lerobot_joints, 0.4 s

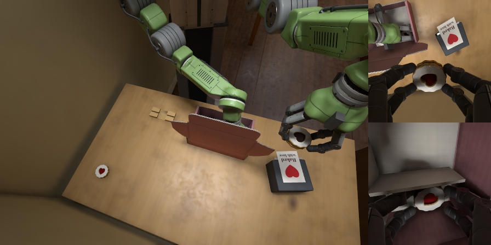R joints -40 -14 59 42 17 -82 -2, 470 95 831, 30 12 -95, 36 90 23, 44, tips 19 -30 146, 18 30 146, -18 32 147, -18 -32 147. L joints 2 0 92 32 77 -161 -51, 552 190 1139, 12 -8 -99, 55 83 0, 41, tips 19 28 147, 18 -29 146, -18 -29 146, -18 28 146. Torso joints 789. Base. Camera 696 -75 1561, -44 -3 -90, 5 100 -6
{"right_j1.pos": -39.9, "right_j2.pos": -13.9, "right_j3.pos": 59.4, "right_j4.pos": 41.9, "right_j5.pos": 17.3, "right_j6.pos": -82.2, "right_j7.pos": -1.8, "right_grip.pos": 35, "right_thumb_x.pos": 18.7, "right_thumb_y.pos": -30.5, "right_thumb_z.pos": 146.3, "right_index_x.pos": 18.4, "right_index_y.pos": 30.0, "right_index_z.pos": 146.2, "right_middle_x.pos": -18.4, "right_middle_y.pos": 31.8, "right_middle_z.pos": 146.7, "right_ring_x.pos": -18.4, "right_ring_y.pos": -31.6, "right_ring_z.pos": 146.8, "left_j1.pos": 1.6, "left_j2.pos": 0.1, "left_j3.pos": 91.8, "left_j4.pos": 32.2, "left_j5.pos": 76.6, "left_j6.pos": -160.5, "left_j7.pos": -51.2, "left_grip.pos": 32, "left_thumb_x.pos": 18.6, "left_thumb_y.pos": 27.9, "left_thumb_z.pos": 146.6, "left_index_x.pos": 18.4, "left_index_y.pos": -28.7, "left_index_z.pos": 146.3, "left_middle_x.pos": -18.4, "left_middle_y.pos": -28.7, "left_middle_z.pos": 146.4, "left_ring_x.pos": -18.4, "left_ring_y.pos": 28.1, "left_ring_z.pos": 146.4, "t1.pos": 788.8, "forward.pos": 0.0, "left.pos": 0.0, "turn_left.pos": 0.0}

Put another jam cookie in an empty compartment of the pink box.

{"right_j1.pos": -39.9, "right_j2.pos": -16.9, "right_j3.pos": 65.3, "right_j4.pos": 44.3, "right_j5.pos": 20.0, "right_j6.pos": -88.7, "right_j7.pos": 0.0, "right_grip.pos": 41, "right_thumb_x.pos": 18.8, "right_thumb_y.pos": -31.5, "right_thumb_z.pos": 146.4, "right_index_x.pos": 18.4, "right_index_y.pos": 33.9, "right_index_z.pos": 146.2, "right_middle_x.pos": -18.4, "right_middle_y.pos": 31.2, "right_middle_z.pos": 146.4, "right_ring_x.pos": -18.4, "right_ring_y.pos": -31.9, "right_ring_z.pos": 146.9, "left_j1.pos": 1.6, "left_j2.pos": 0.1, "left_j3.pos": 91.8, "left_j4.pos": 32.2, "left_j5.pos": 76.6, "left_j6.pos": -160.6, "left_j7.pos": -51.2, "left_grip.pos": 20, "left_thumb_x.pos": 18.5, "left_thumb_y.pos": 22.3, "left_thumb_z.pos": 145.5, "left_index_x.pos": 18.4, "left_index_y.pos": -22.2, "left_index_z.pos": 144.7, "left_middle_x.pos": -18.4, "left_middle_y.pos": -21.7, "left_middle_z.pos": 144.9, "left_ring_x.pos": -18.4, "left_ring_y.pos": 20.3, "left_ring_z.pos": 144.3, "t1.pos": 788.8, "forward.pos": -0.1, "left.pos": 0.1, "turn_left.pos": 0.0}
